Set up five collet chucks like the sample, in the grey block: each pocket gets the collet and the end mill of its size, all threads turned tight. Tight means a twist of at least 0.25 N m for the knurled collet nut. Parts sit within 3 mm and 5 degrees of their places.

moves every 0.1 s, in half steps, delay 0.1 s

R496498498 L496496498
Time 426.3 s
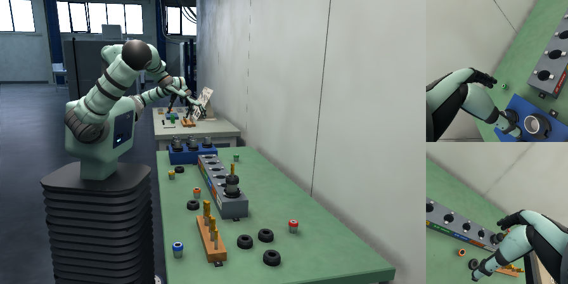C515 R465555561500600500599500487081t513490603i518589604m503590605e440499490 L474579664500600500401500513081t513510603i518411604m503410605e388563694

B500500505
B498499518
B497497535
B496496550
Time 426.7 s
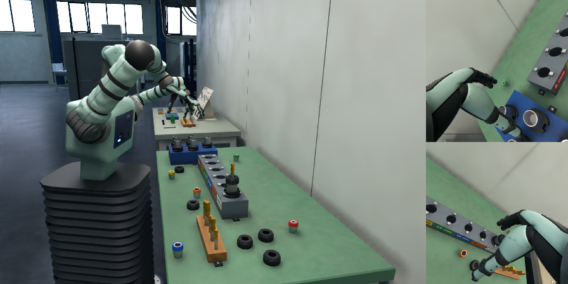C515 R464555565500600500600500491081t513490603i518589604m503590605e441499491 L469579667500600500400500509081t513510603i518411604m503410605e385563694

B495496559
B494495564
B494495563
B495496556
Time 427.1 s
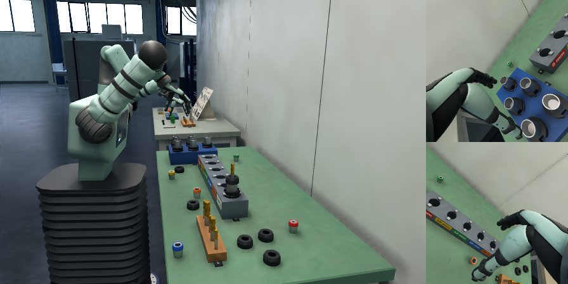C515 R459555578500600500600500509081t513490603i518589604m503590605e450499502 L445579680500600500400500491081t513510603i518411604m503410605e359563691

B496497544
B497498528
hold
hold
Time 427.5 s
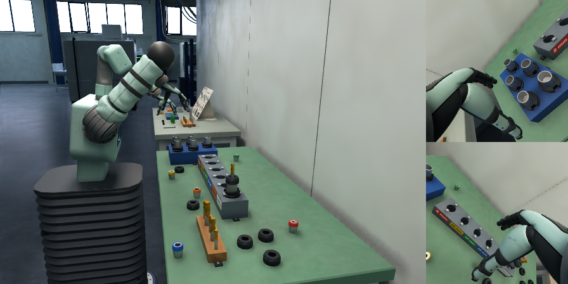C515 R455555586500600500598500521081t513490603i518589604m503590605e456500510 L429579686500600500402500479081t513510603i518411604m503410605e340563686

B500500500
hold
L501498494498500499500
L505504489496500500500e509506504
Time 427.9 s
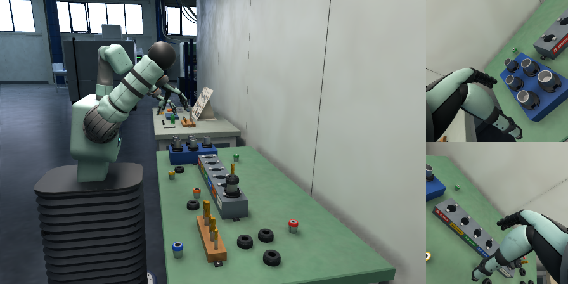C515 R455555586500600500598500521081t513490603i518589604m503590605e456500511 L430579686500600499402500479081t513510603i518411604m503410605e339563686

L514508485493500501500e520516510
L521512479490500502500e530514512
L528516476488498501500e531514513
Re499502502 L533518469487498503500e538518514
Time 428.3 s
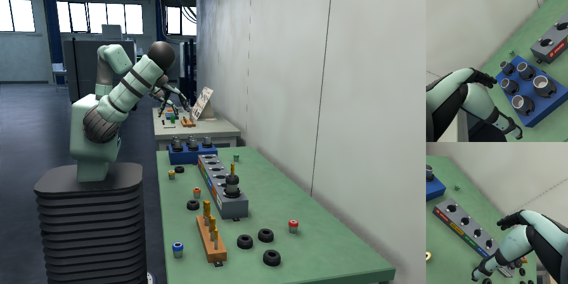C515 R455555586500600500598500521081t513490603i518589604m503590605e456499511 L434582682499600493402497479081t513510603i518411604m503410605e343565688

L536518462487500505500e546518516
L539516457487500505500e550516516
L541516453488498507500e556514517
L543516452488496507500e562510515
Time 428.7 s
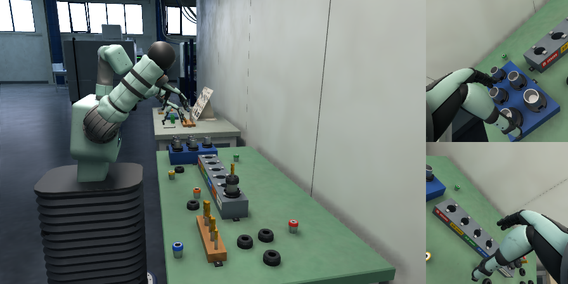C515 R455555586500600500598500521081t513490603i518589604m503590605e455499511 L443587674495598483403491479081t513510603i518411604m503410605e353568691

L544514450491496509500e567504513
L544512450495494511500e573496511
L541508453497492510500e570486508
L536506458499490511500e566484506
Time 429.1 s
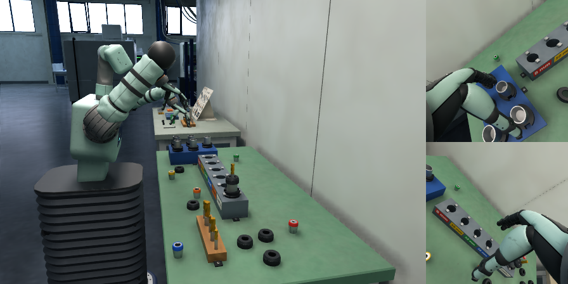C515 R455555586500600500598500521081t513490603i518589604m503590605e455499511 L453591664487597477405482475081t513510603i518411604m503410605e368568694

L533502465504486511500e565478503
L530498475509482509500e561464499
L528492485510480507500e550460498
L521488493513476506500e542454496
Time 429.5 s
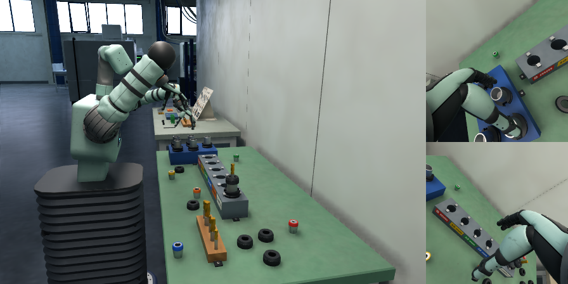C515 R455555586500600500598500521081t513490603i518589604m503590605e455499511 L460591658481596480410475463081t513510603i518411604m503410605e382561695

L519488503513472504500e536450495
Re503500499 L514480513515470501500e524448492
L508480520516468499500e518452491
L506476525515468496500e509452491
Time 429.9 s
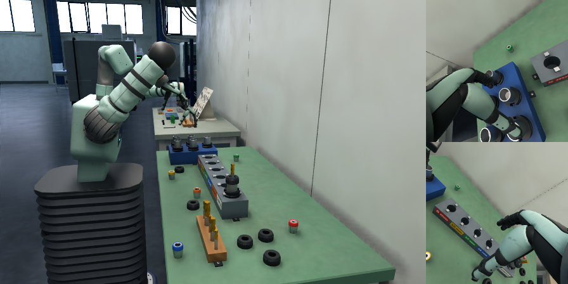C515 R455555586500600500598500521081t513490603i518589604m503590605e455499511 L464589660482597486422477442081t513510603i518411604m503410605e390550693

L501474530514468494500e505456489
L498474532514468494500e499466493
L496474531512468493500e497466492
L494476530511470492500e495470493
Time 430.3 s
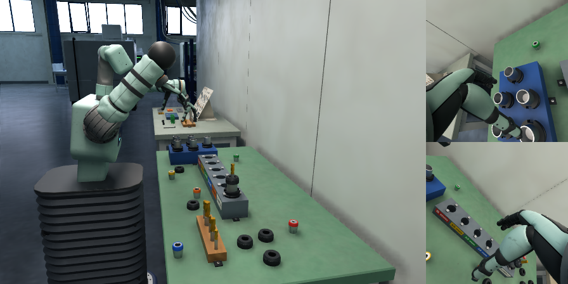C515 R455555586500600500598500521081t513490603i518589604m503590605e455499511 L465584667489599493438487422081t513510603i518411604m503410605e391540691

L492476530509472491500e492474494
L490478529508476493500e492478494
L490482524508480493500e491484496
L490484520505482494500e493488496
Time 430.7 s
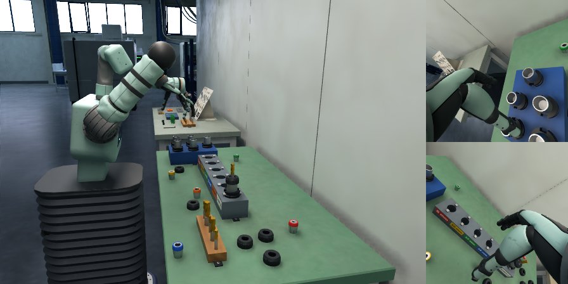C515 R455555586500600500598500521081t513490603i518589604m503590605e455499511 L463580675496600497455496411081t513510603i518411604m503410605e388534690

L493486514503486495500e495490497
L494488508502490496500
L494492504503494499500
L497496501503496499500
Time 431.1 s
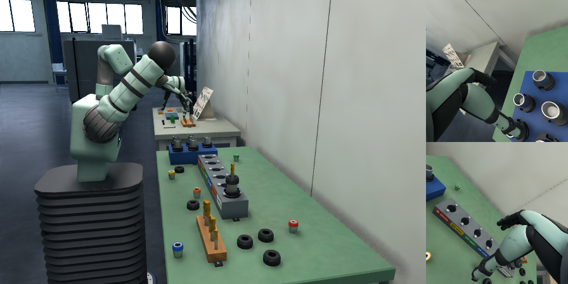C515 R455555586500600500598500521081t513490603i518589604m503590605e455499511 L462578678500600499464499407081t513510603i518411604m503410605e386532689

L498496499
hold
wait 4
L498494495
hold
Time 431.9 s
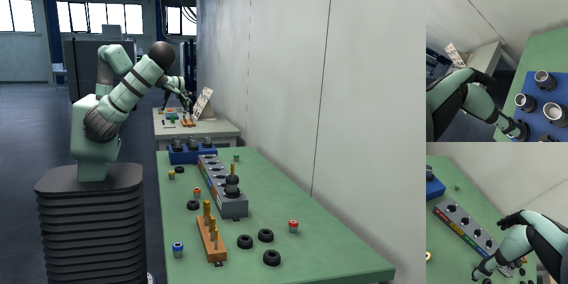C515 R455555586500600500598500521081t513490603i518589604m503590605e455499511 L462578678500600500465500406081t513510603i518411604m503410605e386532689

L497494496
hold
L497496496
hold
hold
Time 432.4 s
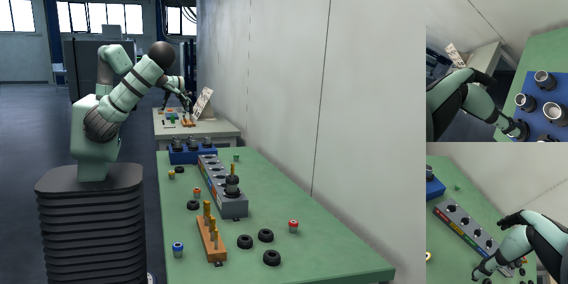C515 R455555586500600500598500521081t513490603i518589604m503590605e455499511 L462577678500600500465500406081t513510603i519411604m504410605e386532689

Li501500500
Li502500500m501500500
Lm502500500
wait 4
L491508500500520500500
L481522506500542500500
L470536512500564500500
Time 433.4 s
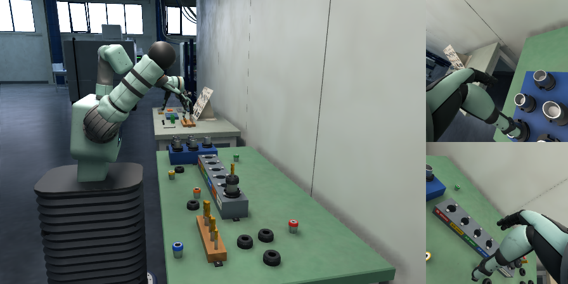C515 R455555586500600500598500521081t513490603i518589604m503590605e455499511 L462579678500600500459500409081t513510603i520411604m505411605e384532690

L463546513498582499500
L460552514498590499500e393516486
L459552516499592497500e411518481
L461554516498592499500
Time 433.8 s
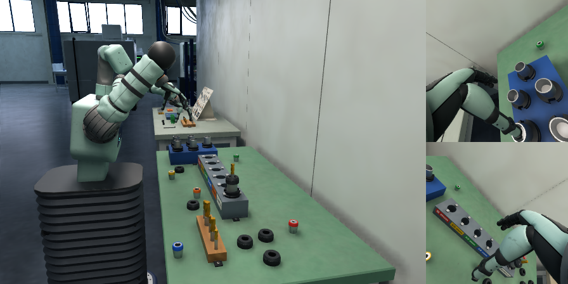C515 R455555586500600500598500521081t513490603i518589604m503590605e455499511 L454589681499600500416499446081t513510603i520411604m505411605e363536689

L461556516498590499500
L463564515499588497500
L468570515499580497500
L479564512499550497500
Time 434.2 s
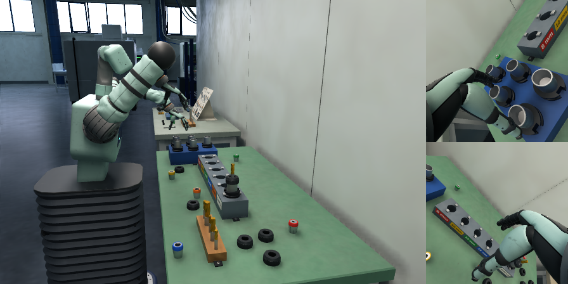C515 R455555586500600500598500521081t513490603i518589604m503590605e456499511 L446603685499600500401499513081t513510603i520411604m505411605e353538686

L492552503500520500500
L495530497
hold
hold
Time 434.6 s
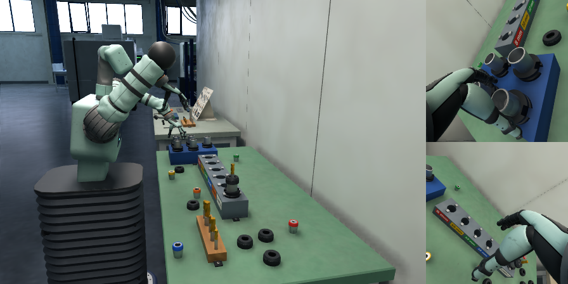C515 R455555586500600500598500521081t513490603i518589604m503590605e456499511 L443615687500600500406500535081t513510603i520411604m505411605e357540688

L499496497
hold
hold
Ri501500500m501500500
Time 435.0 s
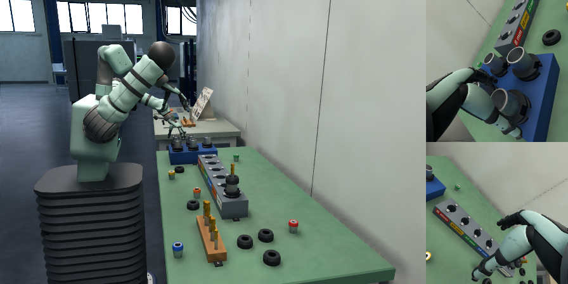C515 R455555586500600500598500521081t513490603i518589604m503590605e456499511 L443615687500600500406500535081t513510603i520411604m505411605e357540688

Ri502500500
Rm502500500
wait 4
R500504482500512500500t500502501i500495501m500498500 L499520497t500498501i500505501m500502500
R502512468500526500500t500507501i500492501m500492500 L499542497501500498500t500493501i500510501m500508500
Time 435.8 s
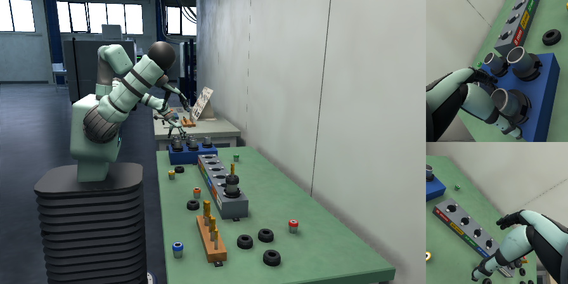C515 R455555586500600500598500521081t513490603i520589604m506590605e456499511 L443615687500600500406500535081t513510603i520411604m505411605e357540688

R506522452500540500500t500510501m500489500 L499542497t500488501i500514501m500512500
R508528439500554500500t500505501i500495500m500495500 L497530496t500488501i500512500m500512500
R507532428500562500500m500496500 L497516496t500495501i500511500m500512500
R507536421498566499500t500501500 Lt500507499i500502500m500512500
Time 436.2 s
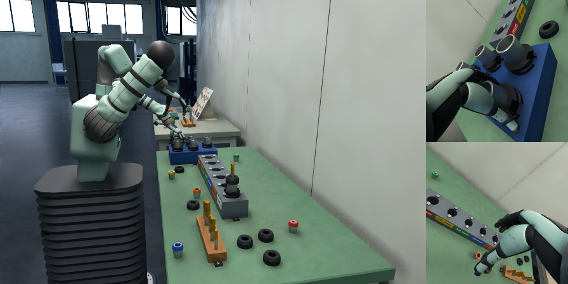C515 R457560577500600501600500491071t513497604i520580605m506580605e455499509 L443624687500600500406500535065t513502605i520425606m505422605e362540689

R510538420498568499500 Li500498500
R507538421497570501500t500501499 Lt500488501i500507500m500505499
R507538421497570501500i500498500m500499500 Lt501466500i499515499m500512497
R507538421498570499500t500508501i500495501m500495500 Lt502454495i498521497m499518495
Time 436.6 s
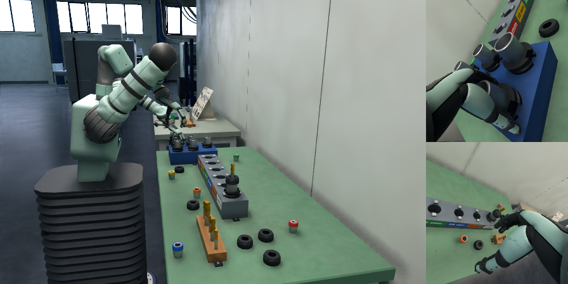C515 R459569560500600501582501443068t513499605i520579605m506579605e458501505 L444625686500600500406500535063t513504605i520427606m505429605e363540689

R507538419498570499500t500501500i501500500m499500500 L496492498i498521497m499519495
R508538419500570500500i500502500m500501500 L498490499t502461493i498523496m500521494
R508538419500570500500e529548445 L499486497
R509538418497570501500e525552439 L499482497
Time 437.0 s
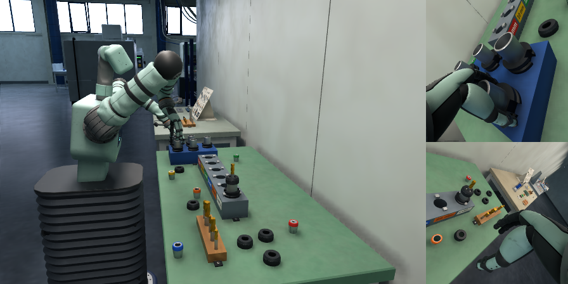C515 R461578543500600501542501409064t513501605i520577606m505577605e463508497 L443625687500600500406500535055t513497606i520429606m505428605e362540689

R507538417497568501500m500501500 L499476497i498522496
R507538419500568500500 L497468496
R507538419500568500500 L497456496
R507536419498568499500 L498442495
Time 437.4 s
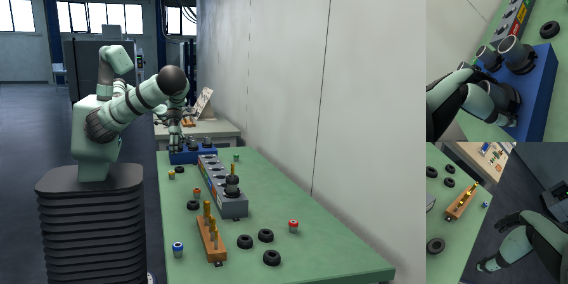C515 R464587526500600501490501401066t513500605i520579606m505579605e467520481 L444622687500600500406500535055t513497606i520429606m506429605e360540689

R508538419498568499500 L498414495
R508538419500568500500 L498398495
R508538419500568500500 L504394487
R507538421498568499500 L512396470
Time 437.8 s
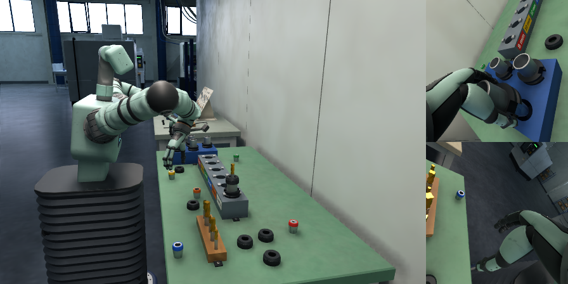C515 R466595508500600501440500420066t513500605i520579606m505579605e461530462 L443607687500600500406500535055t513497606i520429605m506429605e353539686

R507538421498568499500 L526408448
R508538419500568500500 L536428426
R510538420500568500500 L542454414
R509538422498566499500 L546474407
